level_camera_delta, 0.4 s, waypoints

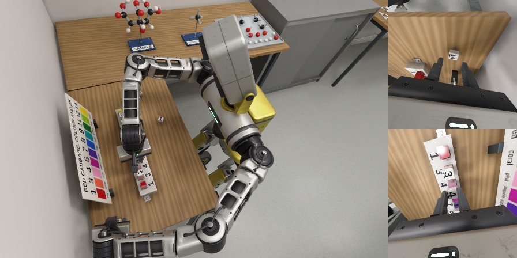R -116 846 362, 0 100 0, -92 0 -39, 23. L -163 899 142, -7 89 45, -99 0 -16, 44. Base. Camera 950, 11 84 53, 99 -13 0

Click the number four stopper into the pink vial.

R499500502500500500490 L500500501500500500500 B500500500
